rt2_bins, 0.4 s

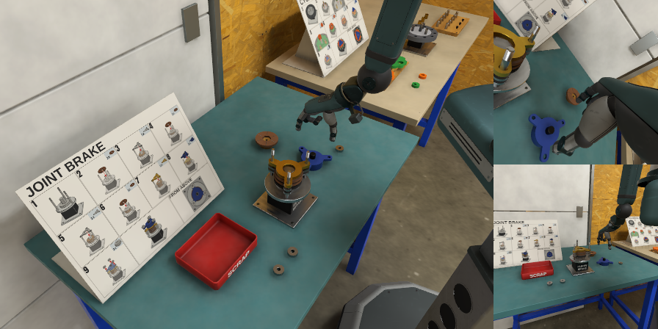R 347 376 130, 9 -3 -100, 53 85 2, 57, tips 15 -2 124, 15 96 126, 6 44 74. Base. Camera -464 643 790, 73 -7 -69, -10 -100 0

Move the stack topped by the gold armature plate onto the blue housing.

0 94 153 176 128 128 151 104 128 128 128 128 128 128 128 128 128 128 128 128
